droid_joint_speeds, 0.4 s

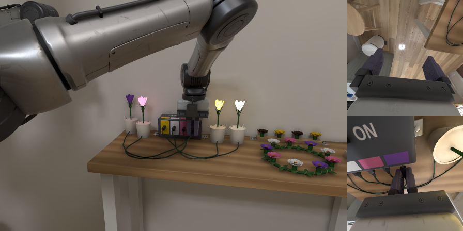R joints -56 131 29 87 117 -60 19, 550 -445 50, 0 0 -100, -1 -100 0, 10. L joints 103 12 -85 98 104 -96 87, 447 -38 210, 0 0 -100, 0 -100 0, 94. Torso joints 198. Base. Camera -182 -515 310, 95 17 -28, 18 -98 0

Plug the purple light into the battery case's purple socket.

[-0.01, 0.00, 0.00, 0.00, 0.00, 0.01, 0.00, 1.00, 0.00, 0.00, 0.00, 0.00, 0.00, 0.00, 0.00, 0.00, 0.000, 0.000, 0.000, 0.000]
